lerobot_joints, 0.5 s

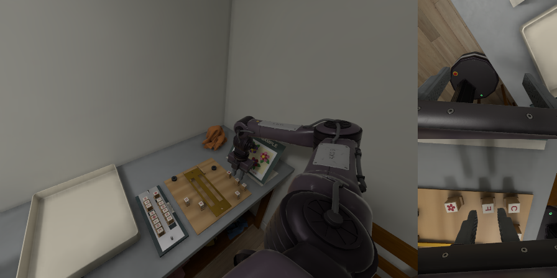R joints 94 92 -110 88 -73 0 0, 357 -566 71, 0 0 -100, -100 7 0, 30. L joints 153 42 -147 113 -67 36 -172, 444 266 292, 0 0 -100, 67 -75 0, 110. Torso joints 743. Base. Camera 113 -68 671, 54 -61 -58, -75 -66 0
{"right_j1.pos": 93.8, "right_j2.pos": 91.5, "right_j3.pos": -110.2, "right_j4.pos": 87.8, "right_j5.pos": -73.2, "right_j6.pos": 0.4, "right_j7.pos": 0.3, "right_grip.pos": 27, "left_j1.pos": 152.7, "left_j2.pos": 41.7, "left_j3.pos": -146.7, "left_j4.pos": 113.4, "left_j5.pos": -67.0, "left_j6.pos": 35.9, "left_j7.pos": -171.9, "left_grip.pos": 100, "t1.pos": 742.6, "forward.pos": 0.0, "left.pos": 0.0, "turn_left.pos": 0.0}

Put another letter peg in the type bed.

{"right_j1.pos": 91.2, "right_j2.pos": 90.2, "right_j3.pos": -111.8, "right_j4.pos": 86.4, "right_j5.pos": -69.0, "right_j6.pos": 1.1, "right_j7.pos": -0.1, "right_grip.pos": 27, "left_j1.pos": 152.7, "left_j2.pos": 41.7, "left_j3.pos": -146.7, "left_j4.pos": 113.3, "left_j5.pos": -67.0, "left_j6.pos": 35.9, "left_j7.pos": -171.9, "left_grip.pos": 100, "t1.pos": 742.6, "forward.pos": -0.2, "left.pos": 0.0, "turn_left.pos": 0.0}
